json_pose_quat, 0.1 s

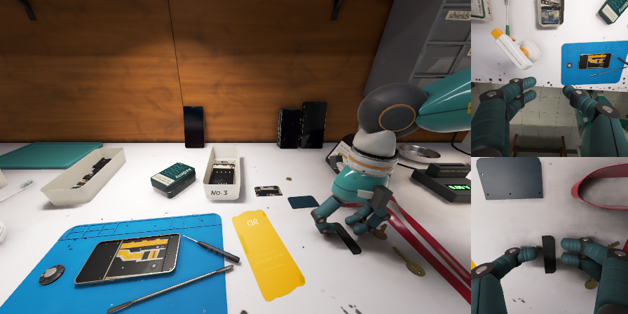R 432 -214 755, 0 -1 -100, 12 -99 1, 31, tips 0 -25 129, 12 23 131, -12 23 131. L 372 385 1045, 0 0 -100, 1 -100 0, 39, tips 0 29 145, 12 -28 146, -12 -28 147. Base. Head -1 29. Camera 199 -1 1048, 88 -1 -48, -1 -100 0
{"right": {"position": [0.432, -0.214, 0.755], "rotation": [0.007, 0.998, 0.060, 0.002], "gripper": 0.031, "thumb": [0.000, -0.025, 0.129], "index": [0.012, 0.023, 0.131], "middle": [-0.012, 0.023, 0.131]}, "left": {"position": [0.372, 0.385, 1.045], "rotation": [0.002, 1.000, 0.006, 0.002], "gripper": 0.039, "thumb": [0.000, 0.029, 0.145], "index": [0.012, -0.028, 0.146], "middle": [-0.012, -0.028, 0.147]}, "base": [0.000, 0.000, 0.000], "head": [-0.010, 0.498]}

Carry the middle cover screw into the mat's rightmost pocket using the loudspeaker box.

{"right": {"position": [0.432, -0.214, 0.752]}, "left": {"gripper": 0.040, "thumb": [0.000, 0.028, 0.145], "index": [0.012, -0.028, 0.147], "middle": [-0.012, -0.027, 0.146]}, "head": [-0.010, 0.495]}
